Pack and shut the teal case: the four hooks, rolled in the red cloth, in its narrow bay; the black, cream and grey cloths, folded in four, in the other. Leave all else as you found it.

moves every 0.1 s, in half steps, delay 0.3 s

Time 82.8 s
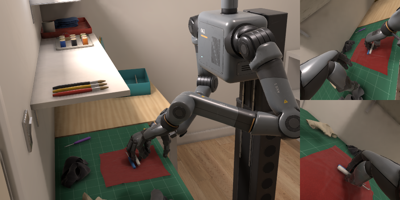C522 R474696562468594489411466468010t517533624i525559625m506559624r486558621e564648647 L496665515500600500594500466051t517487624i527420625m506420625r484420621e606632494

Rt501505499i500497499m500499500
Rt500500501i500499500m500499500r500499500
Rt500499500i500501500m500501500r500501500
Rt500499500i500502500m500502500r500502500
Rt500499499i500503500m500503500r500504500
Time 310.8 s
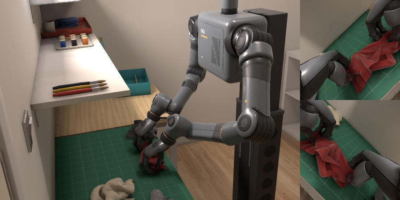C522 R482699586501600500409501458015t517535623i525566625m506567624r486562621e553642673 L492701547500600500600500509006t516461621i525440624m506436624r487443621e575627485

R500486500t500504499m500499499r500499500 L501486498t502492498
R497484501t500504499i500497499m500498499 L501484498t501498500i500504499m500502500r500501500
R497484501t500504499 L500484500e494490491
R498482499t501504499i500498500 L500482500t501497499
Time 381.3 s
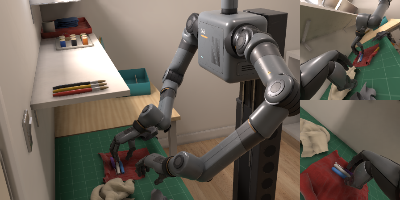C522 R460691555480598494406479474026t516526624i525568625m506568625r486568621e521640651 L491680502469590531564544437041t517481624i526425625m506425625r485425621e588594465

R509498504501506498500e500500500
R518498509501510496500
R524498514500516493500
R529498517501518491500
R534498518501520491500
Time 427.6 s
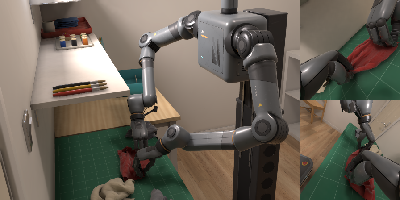C522 R482699580501600496508496400000t517543621i524557624m506558623r487554621e495601678 L482700539480598502598520493000t517457621i524443624m506445623r487448621e588632490

R495480504500508500500i499491497r500499500 L499480502499496494500
R497484501500504500500 L500486500501498496500
Rt502511496 L502492501499498497500r500501500
Rm500496498 Lt502488495
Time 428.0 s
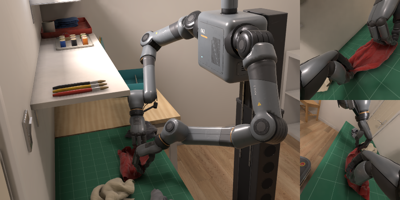C522 R480693581500600497501497400000t517543621i524557624m506558624r487554621e497600681 L482695539484599500599516497000t517457621i524443624m506445623r487448621e586631488

hold
Rm500495498
R499498502500502500500r500499500
R494490501500504500500 L498498499
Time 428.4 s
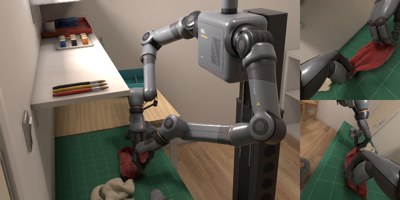C522 R480691581500600497499497400000t517543621i524556624m506558624r487553621e497600682 L482693539487599500599513499000t517457621i524443624m506445624r487448621e585631488

R491484499500506500500 L496494499501498498500
R485476497500508500500 L492488497501498496500
R481474499500510500500 L491488499499498494500
R477474499500510500500 L489488498499496494500
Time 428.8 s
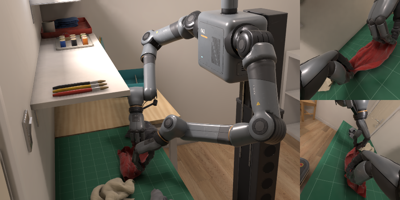C522 R479690581500600497497497400000t517543621i524557624m506557624r487552621e498600683 L482693539487599500599513499000t517457621i524443624m506445624r487449621e585631488

R477476499502510501500 L489488498501496496500
R475478498502510501500 L486490496501498496500e478492493
R476484496503508499500 L483492496500500493500
R473488494503506499500 L480494494
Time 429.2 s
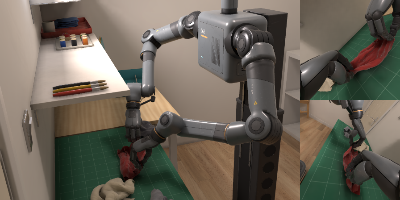C522 R475684581500600497490497401000t517543621i524557624m506557624r487552621e498598684 L480690539491600500600509501000t517457621i524443624m506445624r487449621e582630487

R470488492502506501500 L477494494501500496500
R467488492502506501500 L476492493501500496500
R468490493503506499500 L476494493499500494500
R468492493503506499500 L473496494500500493500
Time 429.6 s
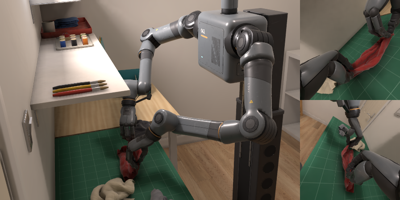C522 R469681580500600498484498401000t517543621i524557624m506557624r487552621e497597683 L476689537494600500600506502000t517457621i524443624m506445624r487449621e577629486

R467496492503508499500 L473498494500500493500
R465500491500508500500 L474500492500500493500
R467504492502508501500 L476502493500500493500
R467508492503506499500 L474504495500500493500
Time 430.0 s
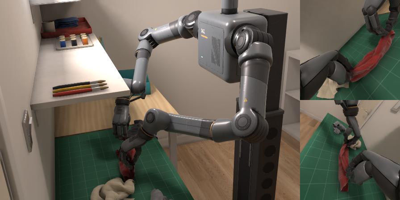C522 R462679579500600500479500402000t517543621i524557624m506557624r487552621e494596680 L471687536499600500600501502000t517457621i524443624m506445624r487449621e571628486

R465512491503506499500 L474506492499500490500
R465514488502508501500 L474508492499500490500
R463516490502508501500 L473510494501500491500
R465516491503506499500 L476512493500500493500
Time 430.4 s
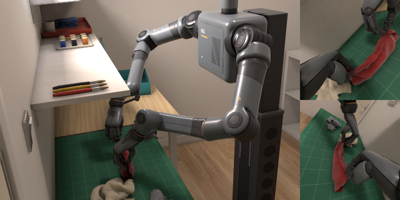C522 R454680577501600502474502403000t517543621i524557624m506557624r487552621e492597676 L465688534506600500600494502000t517457621i524443624m506445624r487449621e565627488

R470518492503506499500 L476510493498500492500
R472518491502506501500 L476512493499500490500
R472520491502506501500 L477514494501500491500
R471522493503506499500e490506469 L477516494500500493500
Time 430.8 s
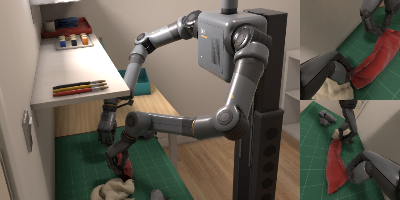C522 R446684574501600504469504405000t517543621i524557624m506557624r487552621e490599670 L460691533513599500599487502000t517457621i524443624m506445624r487449621e558626490

R473524494 L476516496500500493500
R476524493503504499500 L477518494500500493500
R479524496503506499500 L480518494499500494500
R483518496 L486516496499500494500
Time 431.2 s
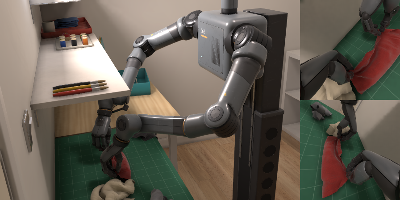C522 R440689573502600505465506407000t517543621i524557624m506557624r487552621e488602664 L454694532519598501598481502000t517457621i524443624m506445624r487449621e551624493

R488514497500502500500 L489510498
L494504498
hold
R500500500
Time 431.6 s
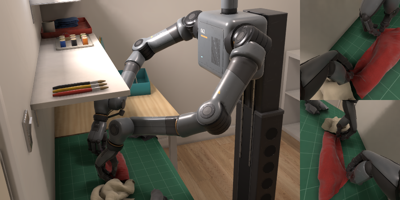C522 R436694571503600506462507408000t517543621i524557624m506557624r487552621e487604658 L451697531524597500597476502000t517457621i524443624m506445624r487449621e545624497

hold
L500502500
R497506501 L498508499e494496498
R496514502 L497512501
R496516502 L496512499
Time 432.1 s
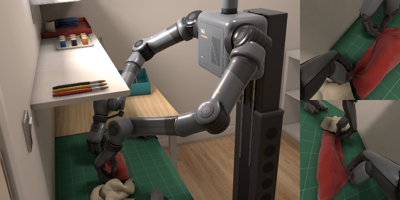C522 R435694571503600506462507408000t517543621i524557624m506557624r487552621e487605657 L450698530524597500597476502000t517457621i524443624m506445624r487449621e544624498

R497514501t502510496 L496512499
R498508499t501508498i499493498m500497499 Lt501493497i499509497m500502499r500498500
R499502502t501506498 L500502500t500502501i500503499m500499500r500495500
Rt501503499i500496498m500498499r500502500 Lt500508502i500499500m500496501r499493500
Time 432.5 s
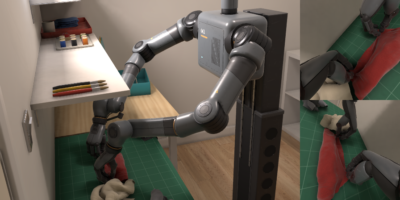C522 R434697572503600506462507408000t517543621i524557624m506557624r487552621e487606656 L449700530524597500597476502000t517457621i524443624m506445624r487449621e543623499

Rt500496501i500500499m500501500r500505500 Lt500510502i500496500m500495501r499493500
R501500503t500491502i500504500m500503500r499508500 Lt500510502i500495501m500495501r500495500
Rt500490502i500505501m500504501 Lt500505501i500494501
Lt500501500m500499500
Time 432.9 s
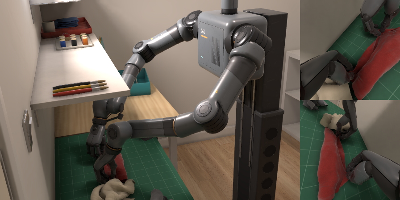C522 R434698572503600506462507408000t517543622i524556624m506557624r487553621e487606655 L449701530524597500597476502002t517461622i524443624m506443624r487443621e543623499

Rt500495500i500503500m500503500r500503500 Lt500501500i501493501m500497500r500497500
Ri500502500 L498502499i501493501m500498500
R499500502r500502500 Li501492501r500498500
hold
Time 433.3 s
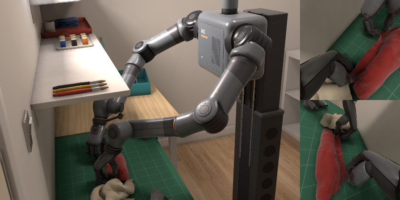C522 R434698572503600506462507408012t517533624i525561625m506561625r486560621e487606656 L449701530524597500597476502011t517467623i525441624m506439624r486440621e543623499

Rt500498500i500502500m500502500r500502500 Lt500503500i501491502m500497501r500498500
Rr500502500 Li501491502m500498500
R499502502t500497500i500503500m500503500r500503500 Lt500503500i501490502m500496500r500497500
L498502499t500502500i501489502m500496500
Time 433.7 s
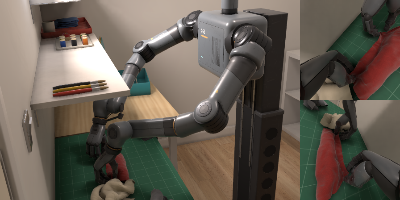C522 R434698572503600506462507408015t517531623i525562624m506563624r486563621e487606656 L449701530524597500597476502014t517468624i525438624m506438624r486437621e543623499

R499500502t500497500i500503500m500503500r500503500 Lt500502500i501488502r500498500
R499500502t500497500i500503500r500503500 Lt500503500i501487501m500497500r500497500
R498500503t500497500i500503500m500503500r500503500 L497504498i501486501
R493502503 L492504497t500503500i501486501m500498500r500498500
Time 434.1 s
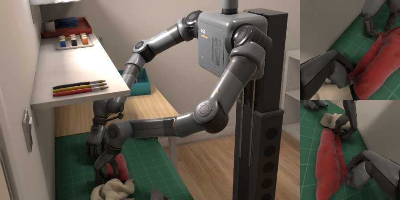C522 R434698573503600506462507408021t517528623i525565624m506566624r486566621e487606656 L449700530524597500597476502021t517472624i525436624m506434624r486434621e543623499

R484500502500502500500t500498500i500502500m500502500r500502500 L486504496t500503500i501486501m500498500r500498500
R478500500 L480504494500500500500t500502500i501487502
R476500501500502500500t500498500i500502500m500502500r500502500 L477504492501500503500t500502500i501487502m500498500r500498500
R476500503500504500500 L478506493499500504500
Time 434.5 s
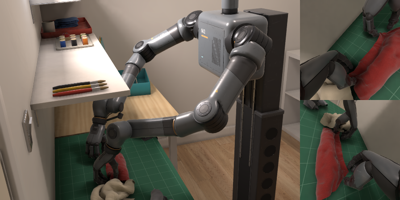C522 R433698573503600506461507408027t517525623i525569624m506569624r485569621e487606656 L448700530524597500597476502028t517475624i526431624m506431624r485431621e542623499

R482498502500506500500t500497500i500503500m500503500r500503500 L484504494499500504500t500503500i501486501m500497500r500497500
R491492503500508500500t500496500i500503500m500503500r500503500 L493496496499498504500t500504500i501485501m500496500r500496500
R498484503500512500500i500503500m500503500r500503500e499488516 L499486497500496507500t500503500m500497500r500497500
R504472505499516502500t500495500i500505500m500505500r500505500 L503472499501496510500t500505500i501490499m500496500r500496500
